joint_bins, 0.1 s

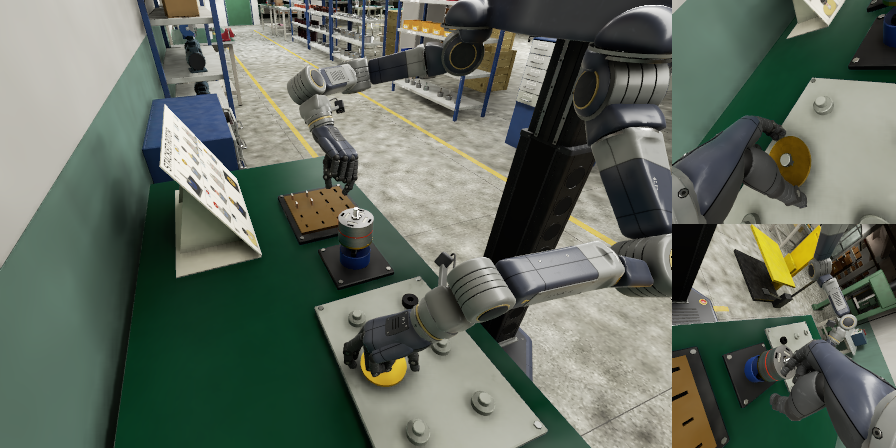R joints 33 76 -80 77 109 -78 -86, 494 -58 170, 21 13 -97, -53 85 0, 19, tips 15 23 124, 15 71 125, 6 43 73, -9 40 65, -21 39 59. L joints 65 48 -75 76 62 -58 -28, 547 310 21, -1 0 -100, -88 48 1, 92, tips 15 6 125, 24 -100 126, 6 -100 125, -10 -40 66, -21 -39 60. Torso joints 604. Base. Camera 745 612 564, -28 -77 -58, -94 35 -1

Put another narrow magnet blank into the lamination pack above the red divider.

142 123 126 133 123 131 128 52 128 128 128 128 128 128 128 128 128 128 128 128 128 128 128 128 128 128 128 128 128 128 243 128 128 128 128 128 128 128 128 128 128 128 128 128 128 128 128 128 128 128
